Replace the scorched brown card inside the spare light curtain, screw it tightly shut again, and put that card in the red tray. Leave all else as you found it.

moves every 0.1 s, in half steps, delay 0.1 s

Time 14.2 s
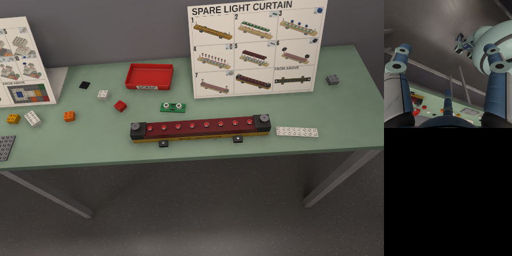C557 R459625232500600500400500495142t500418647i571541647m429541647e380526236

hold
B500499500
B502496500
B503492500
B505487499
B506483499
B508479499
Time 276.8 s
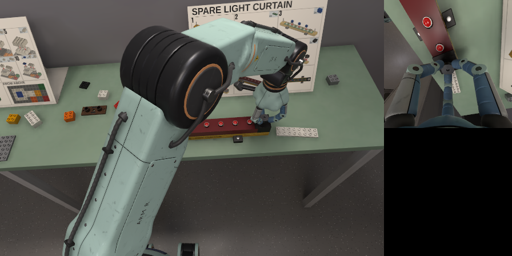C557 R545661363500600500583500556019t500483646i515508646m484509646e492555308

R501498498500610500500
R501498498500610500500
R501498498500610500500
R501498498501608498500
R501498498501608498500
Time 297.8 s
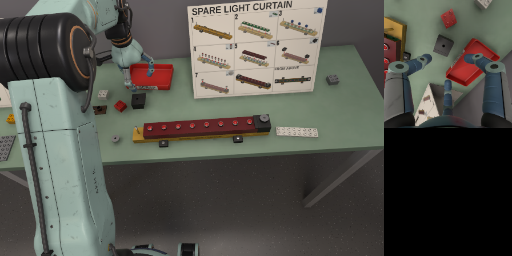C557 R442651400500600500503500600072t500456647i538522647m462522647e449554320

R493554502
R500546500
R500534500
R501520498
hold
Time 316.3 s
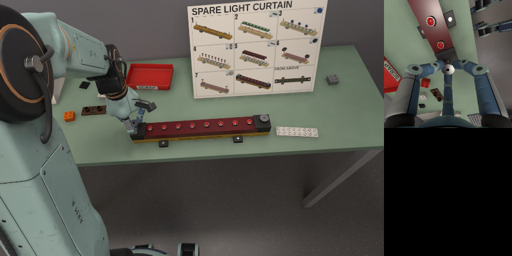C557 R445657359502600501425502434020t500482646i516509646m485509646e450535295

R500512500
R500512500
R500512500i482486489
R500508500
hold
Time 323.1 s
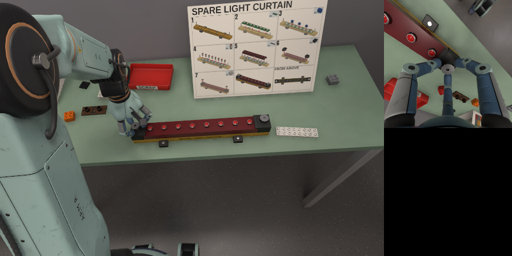C557 R445660359500600500405500468032t500476647i521512647m479512647e450536297

R500500500500390500500
R500500500500390500500
R500500500500398500500
R500500500500438500500
R500500500500480500500
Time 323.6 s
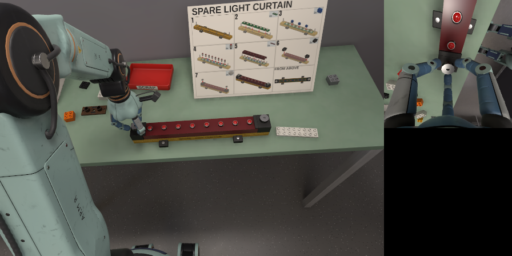C557 R445660359500600500477500403032t500476647i521512647m479512647e450536297

hold
hold
R502500501500502500500t500505500i496497500m504498500
R502500501500504500500
R500500500500506500500t500505500i496497500m504498500
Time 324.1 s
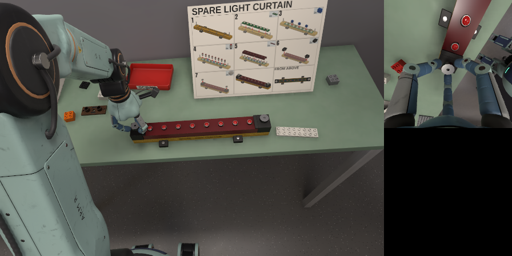C557 R445660359500600500485500401028t500478647i519511647m481511647e450536297

R498500499500506500500t500505500i495497500m504498500
R500500500500510500500t500501500i499499500m501499500
R500500500500518500500t500507497i490495495m508495496
R500500500500536500500t500513493i483491490m516490490
R500500500500558500500t500517491i478489486m521487486
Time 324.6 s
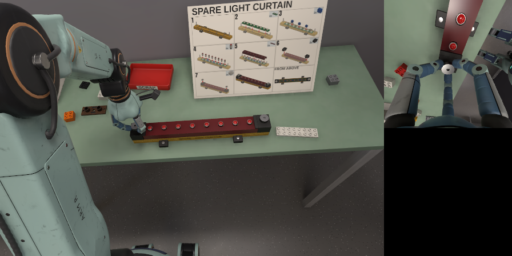C557 R445660359500600500472500404021t500482647i517508647m484510647e450536297

R500500500500582500500
R498500499500600500500m520487488
R498498499500606500500i479491488
R498498499500610500500
R500498500500610500500
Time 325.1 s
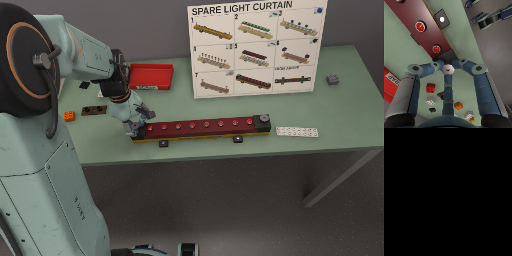C557 R445660359500600500409500458019t500483646i516507646m484510646e450536297

R500498500500610500500
R498500499500608500500
R497498501500608500500
R499498502500608500500
R499500502500608500500i478492488
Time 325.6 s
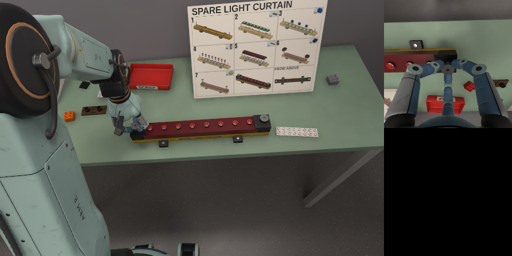C557 R445660359500600500418500558019t500483646i516508646m484509646e450536297

R499498502500608500500
R500498500500608500500
R500498500500610500500
R502498501500608500500
R502498501500610500500
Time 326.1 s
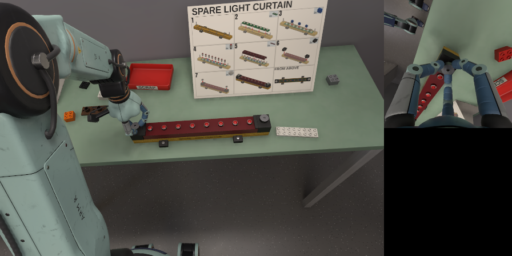C557 R445660359500600500508500600020t500483646i515508646m484509646e450536297

R502498501500610500500
R502498501500608500500
R502498501500608500500i478492488m520486487
R500498500500610500500
R501498498500608500500
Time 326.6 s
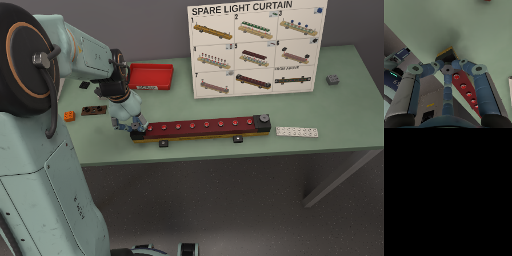C557 R445660359500600500590500543019t500483646i515508646m484509646e450536297

R501498498500610500500
R501498498500608500500
R501498498501610498500
R501498498501610498500
R501498498500610500500
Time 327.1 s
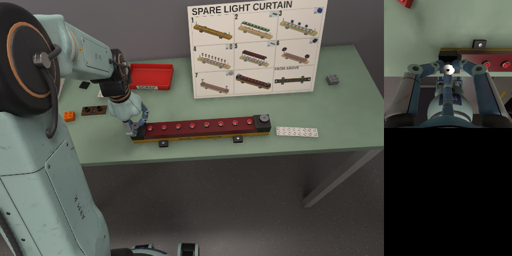C557 R445660360500600500583500444020t500483646i515509646m484509646e450536297

R501498498500600500500
R499498497500564500500
hold
hold
hold
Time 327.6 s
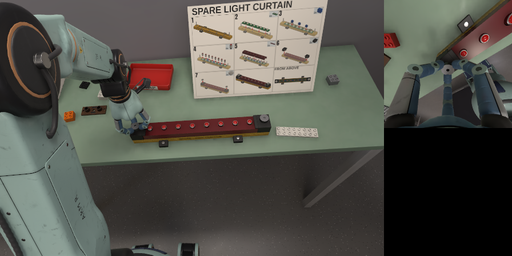C557 R445660359500600500537500407020t500483646i515509646m484509646e450536297

R498498499500496500500t500508497i489496495m511493495
R498498499500494500500t500499500i499500500m501500500
R498498499500490500500t500498500i502501500m498501500
R498500499500482500500t500496500i503502500m497502500
R500500500500462500500i503502499m497502499
R500500500500440500500
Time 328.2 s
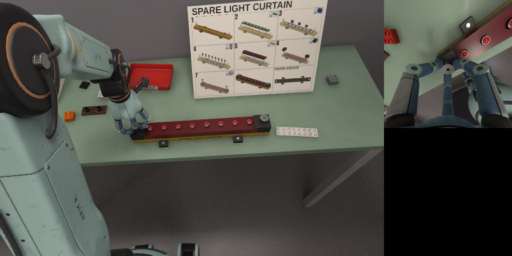C557 R445660359500600500544500410025t500480646i518510647m482510647e450536297

R500500500500418500500t500499500i502501500m499501500
R500500500500400500500t500498500
R500500500500392500500
R500500500500390500500
R500500500500388500500m500501500
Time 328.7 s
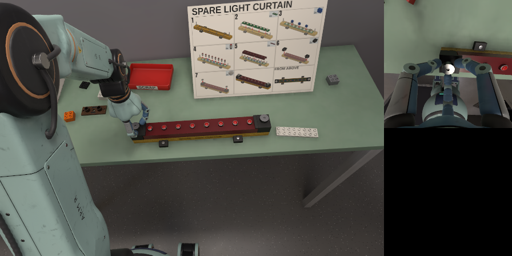C557 R445660359500600500595500469031t500476647i520512646m479511646e450536297

R500500500500390500500i501501500
R500500500500390500500
R500500500500392500500
R500500500500390500500
R500500500500392500500
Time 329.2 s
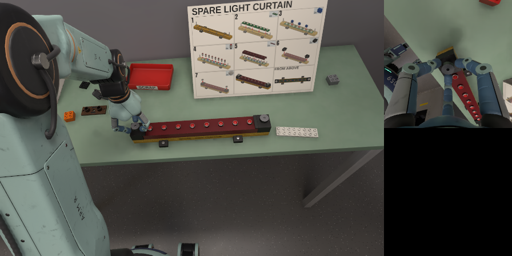C557 R445660359500600501574500568032t500476647i521512646m480512646e450536297

R500500500500390500500
R500500500500392500500
R500500500498392499500
R500500500498392499500
R500500500500390500500
